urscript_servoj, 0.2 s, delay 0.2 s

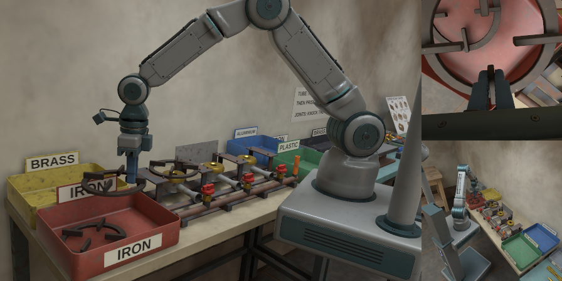R joints -34 39 -1 93 1 48 6, 525 300 127, 0 -1 -100, 44 -90 1, 8. Torso joints 574. Base. Camera -30 960 470, 44 -86 -26, -87 -48 9
servoj([-0.5940, 0.6893, -0.0261, 1.6244, 0.0100, 0.8314, 0.1081])
rq_move(238)
set_torso([0.574])
set_base([0.000, 0.000, 0.0000])

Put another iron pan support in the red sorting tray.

servoj([-0.6635, 0.8814, -0.0197, 1.4799, 0.0095, 0.7729, 0.1836])
rq_move(255)
set_base([0.000, 0.000, 0.0001])
